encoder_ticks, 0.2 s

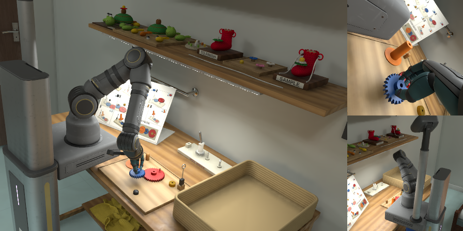R joints 26 47 -60 140 -97 -80 0, 173 -206 71, 7 -5 -100, 89 46 4, 16, tips 12 25 104, 20 55 105, 5 53 105. Torso joints 576. Base. Camera -587 -1003 811, 70 59 -41, 67 -73 10
2342,2580,1364,3639,942,1140,2053,16,12,25,104,20,55,105,5,53,105,576,0,0,2048

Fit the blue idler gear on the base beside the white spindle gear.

2291,2503,1386,3653,1072,1175,2093,1,13,34,102,19,48,103,5,50,103,576,0,0,2048
